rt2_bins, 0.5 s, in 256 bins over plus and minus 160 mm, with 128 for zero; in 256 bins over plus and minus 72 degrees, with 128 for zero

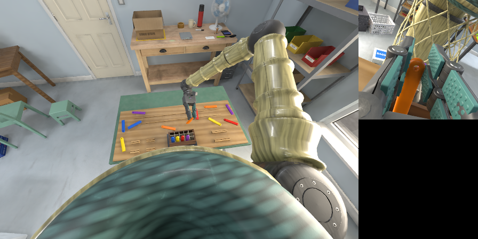R 526 -214 216, -96 12 -26, 8 98 18, 21. Base. Head -15 57. Camera 119 -19 849, 53 -14 -83, -26 -97 0

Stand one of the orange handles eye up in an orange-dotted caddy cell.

0 104 133 138 119 152 126 254 128 128 128 128 128
